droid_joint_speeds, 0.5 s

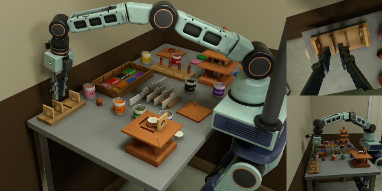R joints -29 63 7 41 -12 69 34, 660 355 104, 16 1 -99, 2 -100 0, 23. Torso joints 399. Base. Camera -215 1094 748, 47 -72 -51, -83 -56 4

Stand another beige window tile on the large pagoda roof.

[-0.01, 0.07, 0.00, -0.13, 0.00, 0.06, -0.03, 0.83, 0.000, 0.000, 0.000, 0.000]
